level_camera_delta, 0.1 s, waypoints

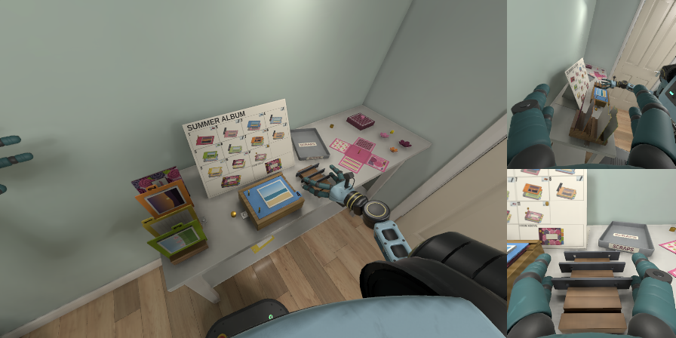R 253 545 436, -47 26 85, 88 0 48, 112, tips 19 -64 132, 19 64 131, -19 67 130, -19 -66 130. L -428 227 214, 83 15 53, 55 -26 -79, 112, tips 19 66 131, 19 -66 131, -19 -66 131, -19 66 131. Base. Head -20 49. Camera 591, 0 75 66, 100 0 0

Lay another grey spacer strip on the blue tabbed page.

R500500500500500500491t500503502i500492503m500491504r500508504 L500500500500500500500 B500500500 E501500
